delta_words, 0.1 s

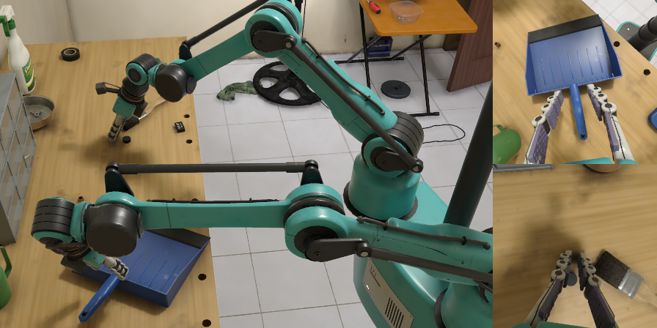R -354 1031 1290, -42 90 11, 26 0 97, 13. L -266 950 752, 15 92 36, 92 0 -39, 50. Camera 1933, 1 66 75, 100 -2 0

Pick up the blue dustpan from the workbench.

R down 1 L left 3 down 10 near 2 tipnear 1
